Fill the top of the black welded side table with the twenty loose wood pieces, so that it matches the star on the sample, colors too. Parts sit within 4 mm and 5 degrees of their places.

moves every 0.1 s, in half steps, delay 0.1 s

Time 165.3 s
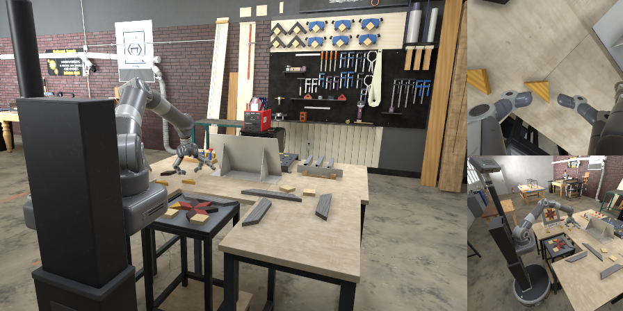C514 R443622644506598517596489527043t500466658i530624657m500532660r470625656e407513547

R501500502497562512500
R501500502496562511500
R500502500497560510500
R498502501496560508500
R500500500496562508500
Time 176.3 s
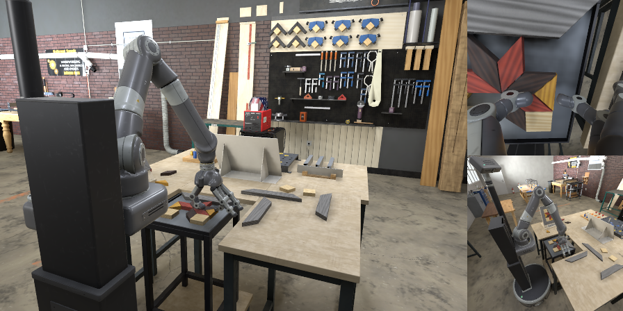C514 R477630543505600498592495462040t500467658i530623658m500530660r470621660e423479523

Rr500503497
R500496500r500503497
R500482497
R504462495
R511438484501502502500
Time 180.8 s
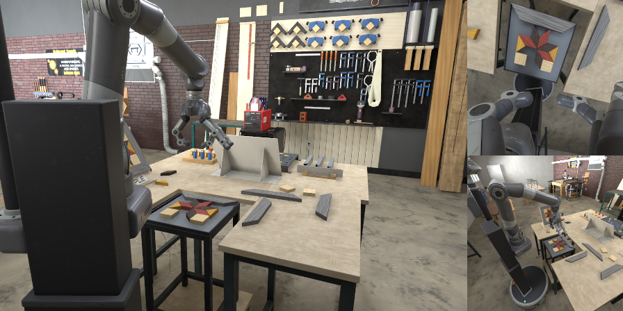C514 R463560528500600500599500485041t500467658i530624657m500530660r470625657e430457441

B483499577
B482499579
B482499581
B482499582
B482498583
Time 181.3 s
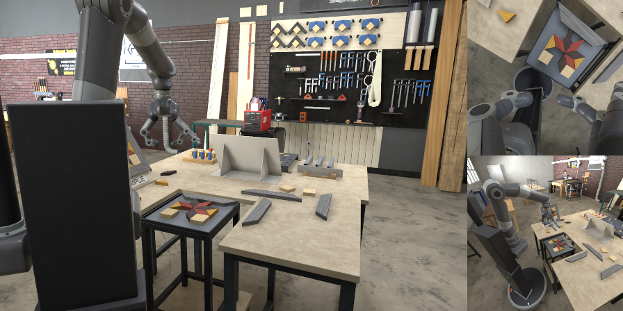C514 R434560529500600500599500516041t500467658i530624657m500530660r470625657e428457437

B482498583
B483498581
R500500500 B483498580
B483498578
B483498575
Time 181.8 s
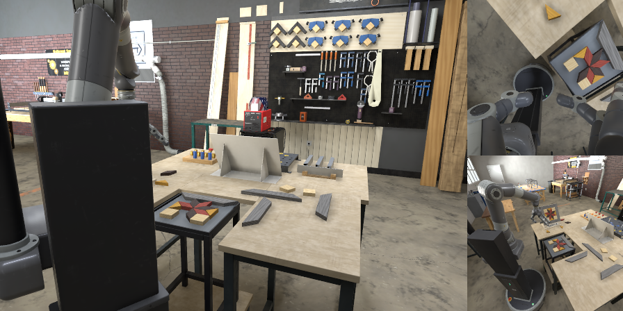C514 R404560521500600500589500546041t500467658i530624657m500530660r470625657e428457432

B484499572
B484499569
B485499567
B486499563
B488499558
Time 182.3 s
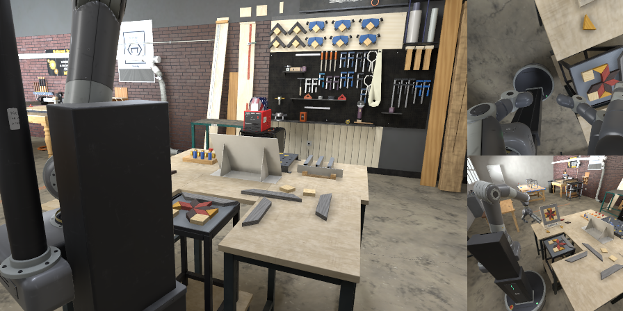C514 R382560506500600500573500569041t500467658i530624657m500530660r470625657e429457427

B489499553
R501500502 B490499548
B491499542
B492499536
B493499529
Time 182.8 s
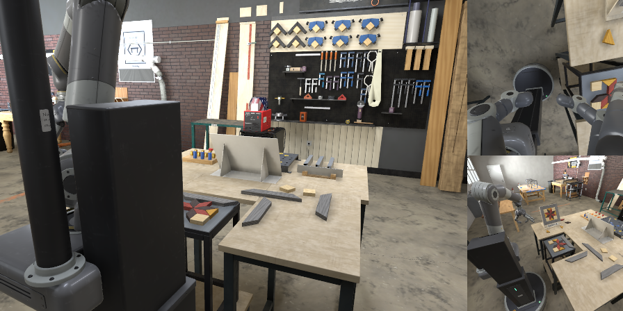C514 R369560494500600500558500581041t500467658i530624657m500530660r470625657e431457424

B495499523
B497499517
R501500502 B498499511
hold
B505499501
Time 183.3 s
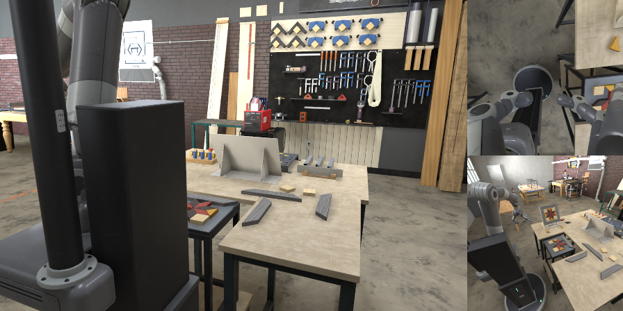C514 R366560488500600500553500585041t500467658i530624657m500530660r470625657e432457423

B513499500
B523499503
B532500505
B540500506
B547500504
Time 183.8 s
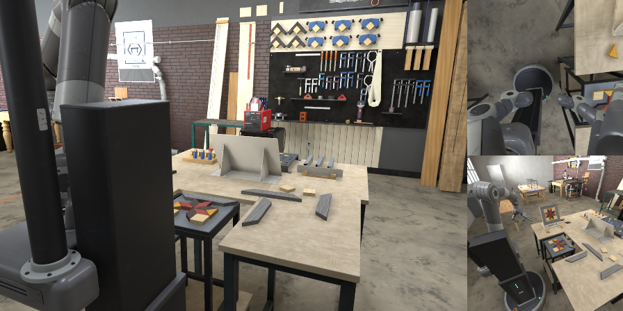C514 R356560493499600500553500585041t500467658i530624657m500530660r470625657e423457427

B553500504
B558500504
B562501504
B566501504
B567501501
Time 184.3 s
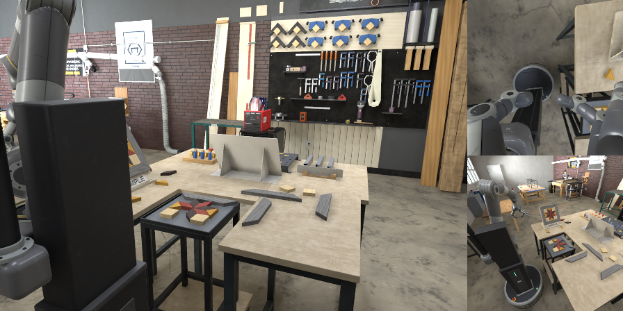C514 R326560505499600500553500585041t500467658i530624657m500530660r470625657e395457438

B566501501
B565501500
B563501499
B559501499
B554501499
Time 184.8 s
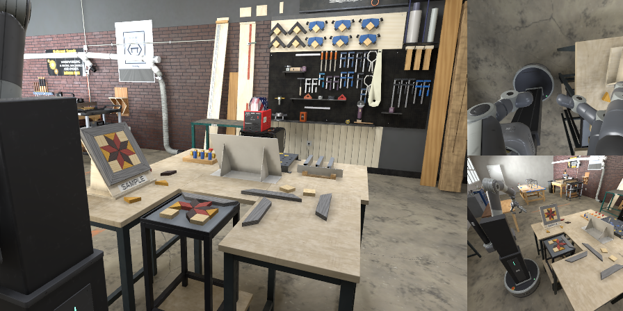C514 R291560519500600500553500585041t500467658i530624657m500530660r470625657e361457452

B547500498
B540500498
B532500500
B523500500
B514500499
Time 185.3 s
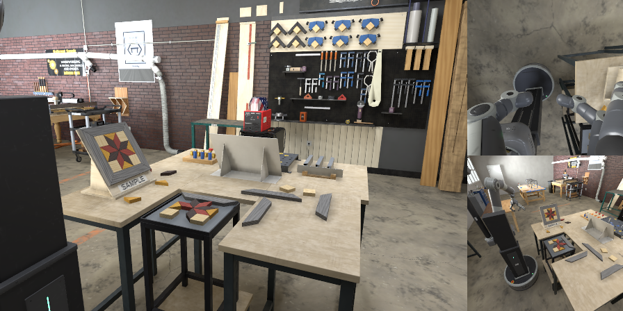C514 R270560527500600500553500585041t500467658i530624657m500530660r470625657e337457461

hold
hold
B500500500
B501500498
B502500493
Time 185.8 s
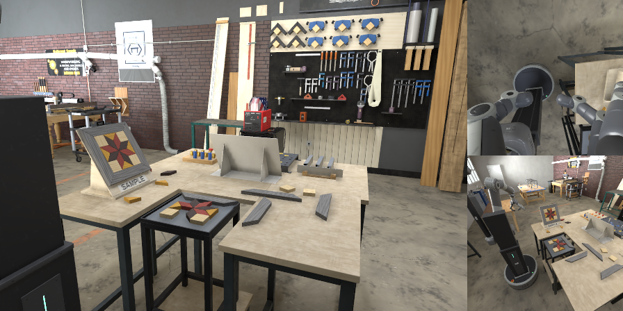C514 R269560528500600500553500585041t500467658i530624657m500530660r470625657e334457463

B503500486
B505500480
B506500473
B508500467
R501500502 B509500461
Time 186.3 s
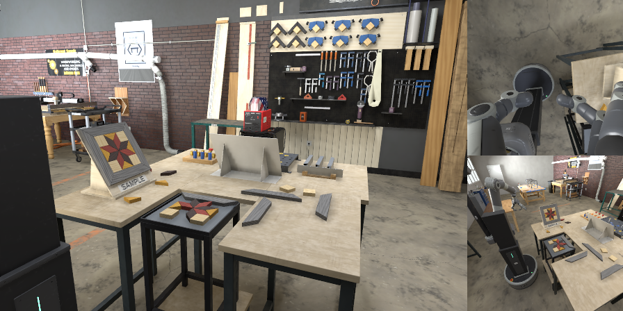C514 R272560534500600500559500581041t500467658i530624657m500530660r470625657e333457463

R501500502 B511500456
B512499450
B513499445
B515499441
B516499436
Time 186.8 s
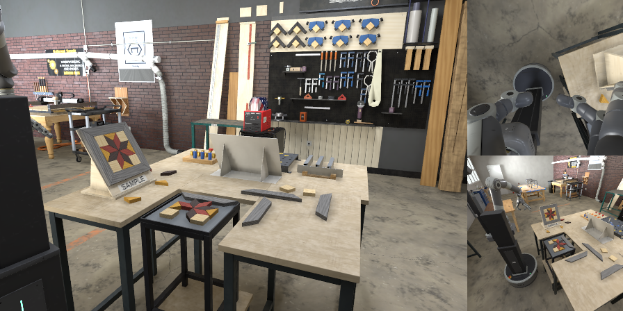C514 R285560547500600500574500568041t500467658i530624657m500530660r470625657e331457466

B517499432
B517499429
B518499426
B519498422
R501500502 B519498421
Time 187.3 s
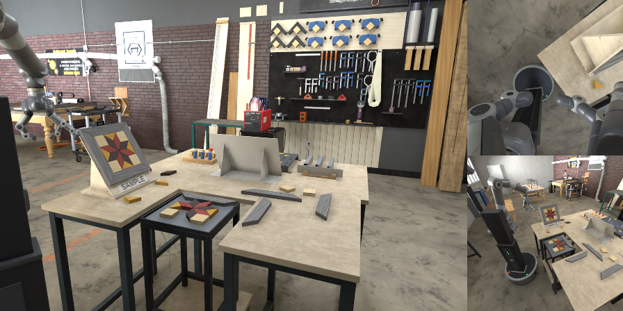C514 R307560562500600500589500545041t500467658i530624657m500530660r470625657e329457471

B520498421
B520498420
R500500500 B520498418
B520498419
B520498420
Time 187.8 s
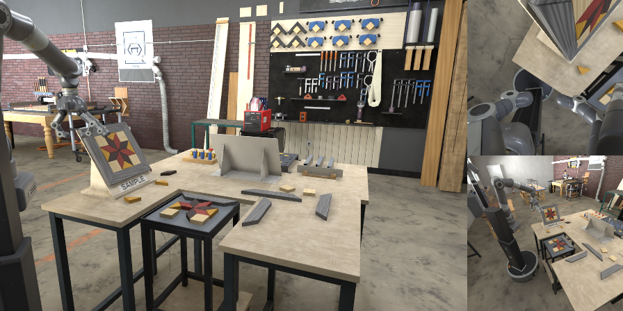C514 R336560570500600500599500514041t500467658i530624657m500530660r470625657e328457477

B519498421
B519498422
B518498425
B518498428
B517498430
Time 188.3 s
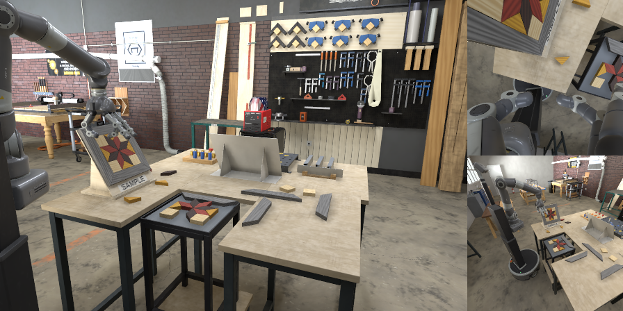C514 R365560570500600500599500484041t500467658i530624657m500530660r470625657e330457483

B516498435
B515498438
B514499443
R498500501 B513499448
B511499452
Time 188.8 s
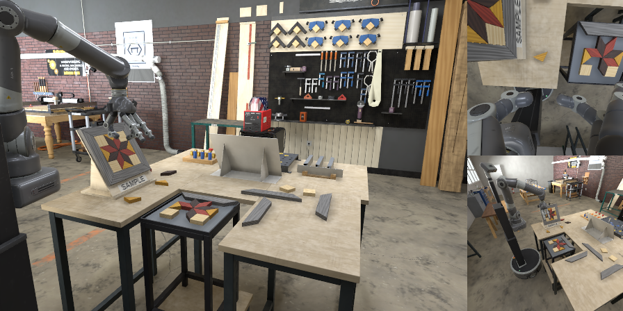C514 R387560563500600500592500460041t500467658i530624657m500530660r470625657e332457488

B510499457
B508499463
B507499469
B506499475
B504499482
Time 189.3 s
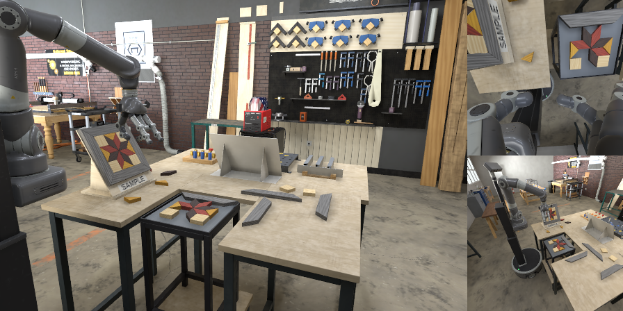C514 R399560556500600500585500447041t500467658i530624657m500530660r470625657e334457490

R498500501 B502499489
B501499494
hold
hold
B500500500
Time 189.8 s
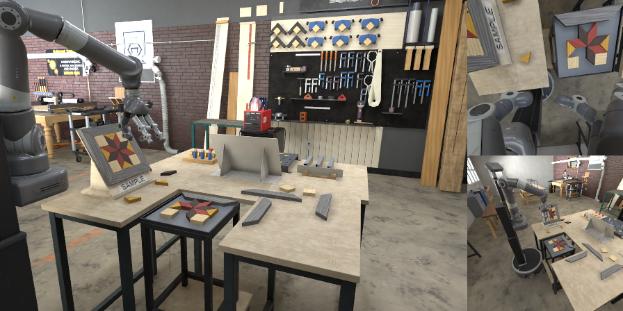C514 R401560555500600500584500445041t500467658i530624657m500530660r470625657e334457490

hold
hold
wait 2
R501508517500490500500m500501500e491494534
R501518537500480500500e481490575
R502526556500472500500e473494606
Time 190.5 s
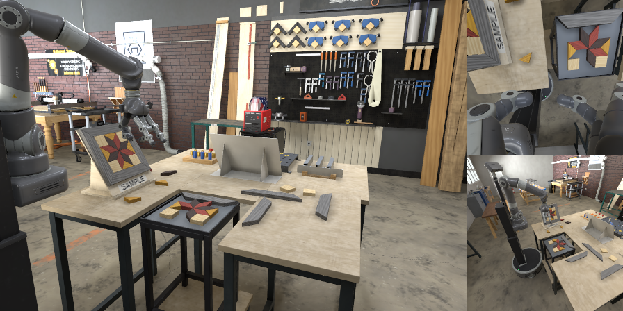C514 R402562557500600500586500450041t500467658i530624657m500531660r470625657e334457494

R503530563502466499500e470500619
R503534570502462499500e479508617
R503542580503456500500
R505548592503450500500
R504548595504448499500
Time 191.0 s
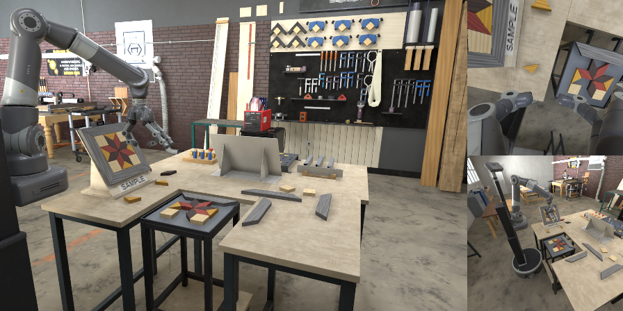C514 R402572577499600500599501485041t500467658i530624657m500531660r470625657e328458527

R503546593504448499500
R503544593504448499500
R504546595506448498500
R504546595505450496500
R503544593503450498500
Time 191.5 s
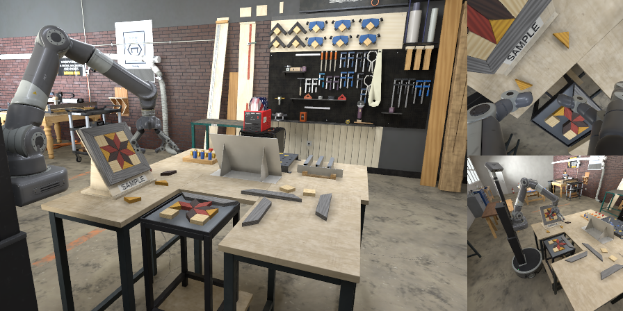C514 R403585604499600502594500535041t500467658i530624657m500531660r470625657e332468551

R503546596504448499500
R504546595506448498500
R503546593506448498500
R502544594506448498500
R504544595505448496500
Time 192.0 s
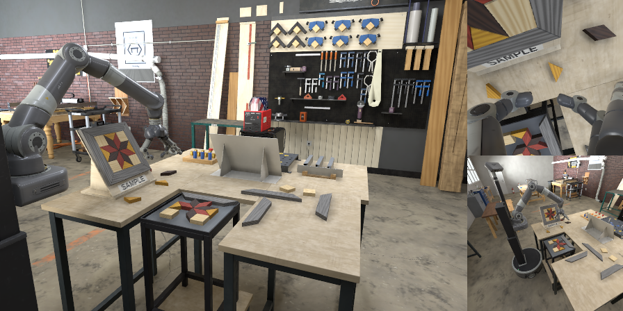C514 R404598630498600503565499576041t500467658i530624657m500531660r470625657e340481567

R506546596505448496500
R503546596506450498500e529570548
R504544595506450498500
R503544596505448496500
R506544594505450496500
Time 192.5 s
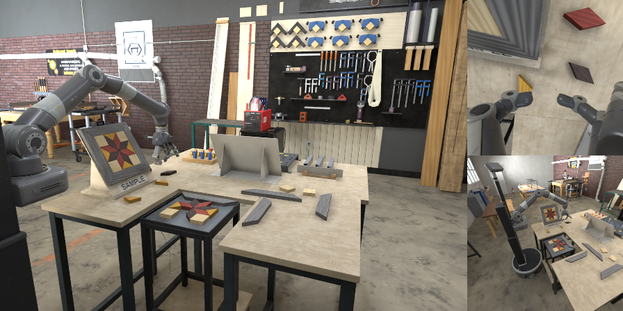C514 R405611656498600504521496598041t500467658i530624657m500531660r470625657e349500581

R505542589505452496500
R505538582505456496500
R502530569505462496500
R504524555504470499500
R505516539504480499500
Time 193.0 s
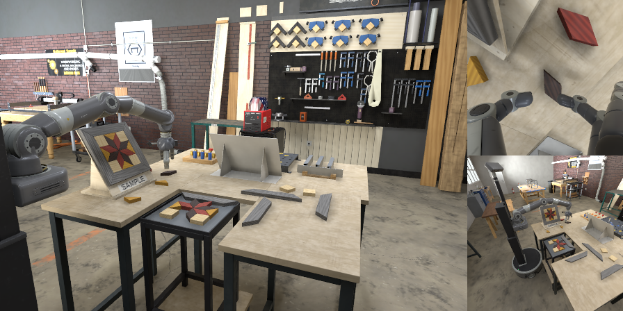C514 R406622678498600505479494598041t500467658i530624657m500531660r470625657e358528591

R503510523504490499500
R500502510502496499500
hold
hold
hold
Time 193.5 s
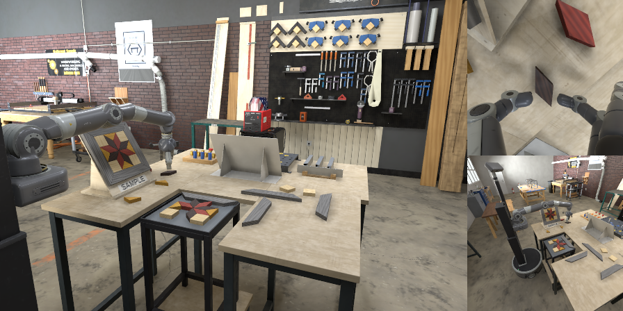C514 R406624682498600506471493596041t500467658i530624657m500531660r470625657e361540592

hold
R501512502
R503524500
R503530500
R501528502502500499500
R500524500
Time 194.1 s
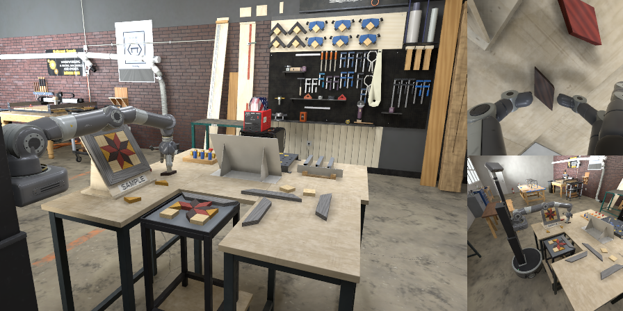C514 R406629682498600506472493596041t500467658i530624657m500531660r470625657e361543592

R500516500
R500508500
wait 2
Rt500505500m500496500
Rt500506500m500495500
R499500498m500495500
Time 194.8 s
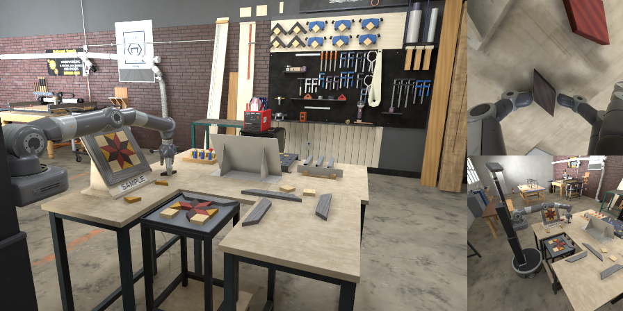C514 R406632682498600507472493596040t500467658i530624657m500530660r470625657e361544592

Rt500504500m500495500
R500498500t500499499i500499501m500497498r500498502
R500498500t500499499i500496503r500494505
R502498499t500501499i500495504m500496498r500493506
R500494500i500495504r500492506
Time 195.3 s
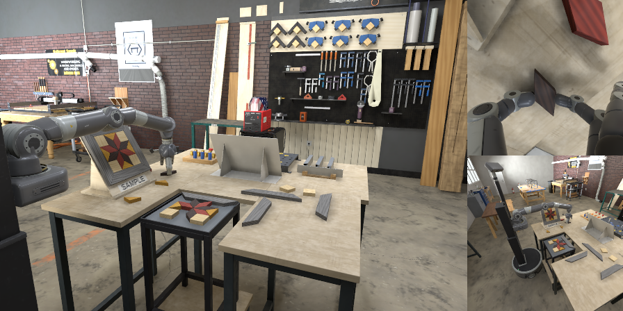C514 R406632682498600507472493596033t500470658i530623659m500526660r470623659e361544592

R500490500i500493506m500498500r500493505
R500486500i500492506r500494504
R500476500i500496503r500496503
R499468498t500502499i500500499m500497499r500497502
R499460498i500499500
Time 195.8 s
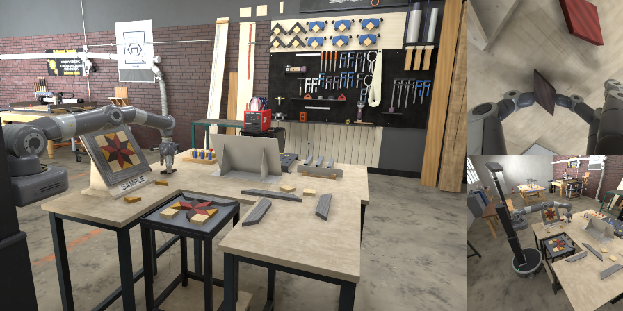C514 R406629682499600507472493596033t500470658i530613667m500526660r470612666e361541592

R500458500i500497502
R500468500498500501500
R500478500
R502490499
hold
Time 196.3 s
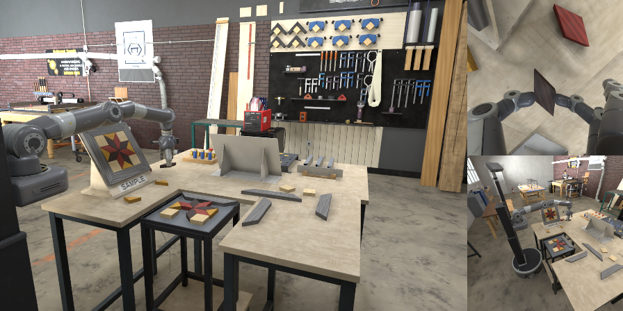C514 R406620682498600507472493596033t500470658i530611668m500526660r470610668e361537592

hold
R500500500
R500498497
R505498481500504500500m500498499
R511500462500506500500i500501499r500501499
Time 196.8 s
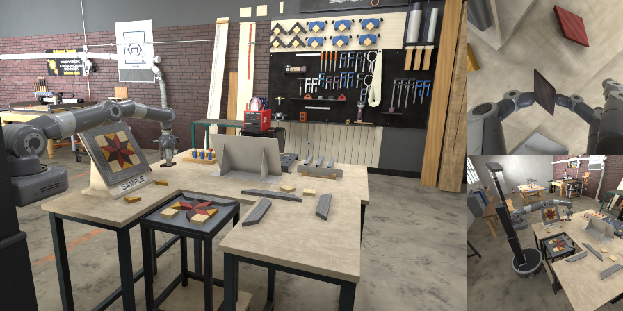C514 R407619682498600506472493596033t500470658i530611668m500526660r470610668e361537592

R516498442500508500500i500502499r500502499
R521498429500510500500i500503498
R523498417500512500500m500498500r500502499
R525500408498514501500r500502499e496426468
R528500401497514500500i500501499
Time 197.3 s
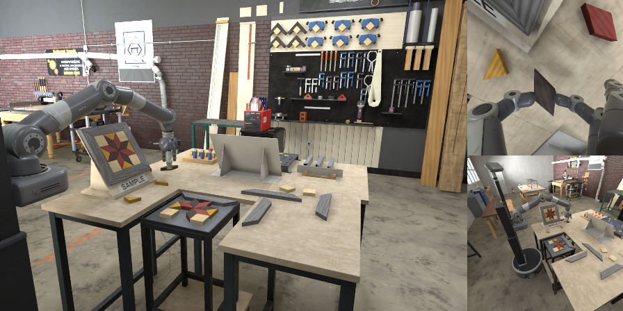C514 R412619663499600507481493598033t500471658i530613666m500526660r470613666e359514585

R529500400497514500500i500501499r500501499
R529498400498516501500
R532500400498516501500i500501499
R529500400497514500500
R529500400497514500500
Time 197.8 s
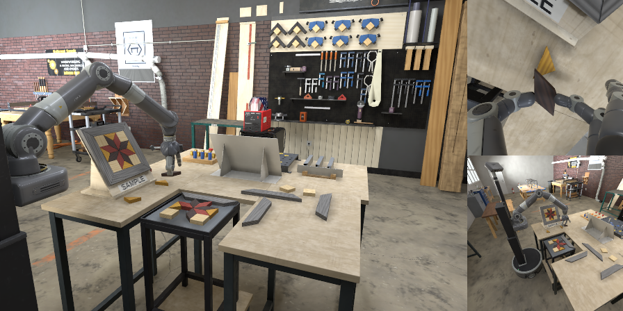C514 R420619635500600507496493600032t500471658i530614665m500526661r470614665e360497574

R529500400497514500500
R530500401498514501500
R529500400498516501500
R529500400497516500500e509476468
R529500400499514498500e509480468
